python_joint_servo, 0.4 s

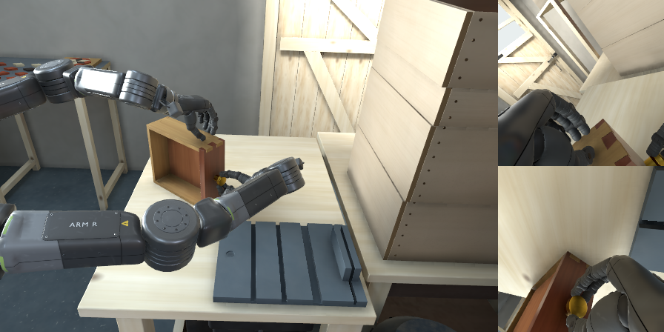R joints 83 32 -73 38 128 -96 90, 596 -186 101, -15 99 0, -7 -1 -100, 22, tips 15 29 124, 24 65 125, 6 66 125, -10 41 57, -21 40 52. L joints 104 -2 -84 76 44 -84 77, 593 -118 220, 34 -1 -94, -94 2 -34, 14, tips 15 -32 124, 21 -62 125, 4 -61 125, -13 -62 122, -28 -64 109. Torso joints 261. Base. Camera 96 -798 642, 59 61 -53, 73 -68 4
right.servo_j([1.452, 0.563, -1.279, 0.663, 2.242, -1.667, 1.570])
right.gripper.move(0.022)
right.move_thumb(0.015, 0.029, 0.124)
right.move_index(0.024, 0.065, 0.125)
right.move_middle(0.006, 0.066, 0.125)
right.move_ring(-0.010, 0.041, 0.057)
right.move_little(-0.021, 0.040, 0.052)
left.servo_j([1.822, -0.033, -1.472, 1.328, 0.760, -1.468, 1.348])
left.gripper.move(0.014)
left.move_thumb(0.015, -0.032, 0.124)
left.move_index(0.021, -0.062, 0.125)
left.move_middle(0.004, -0.061, 0.125)
left.move_ring(-0.013, -0.062, 0.122)
left.move_little(-0.028, -0.064, 0.109)
torso.move(0.261)
base.move(0.000, 0.000, 0.000)

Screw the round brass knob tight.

right.servo_j([1.383, 0.668, -1.213, 0.865, 2.226, -1.483, 1.451])
right.gripper.move(0.025)
right.move_thumb(0.015, 0.027, 0.124)
right.move_index(0.024, 0.066, 0.125)
right.move_middle(0.006, 0.067, 0.125)
right.move_little(-0.021, 0.040, 0.053)
left.servo_j([1.817, -0.032, -1.478, 1.330, 0.758, -1.465, 1.349])
left.gripper.move(0.019)
left.move_thumb(0.014, -0.027, 0.126)
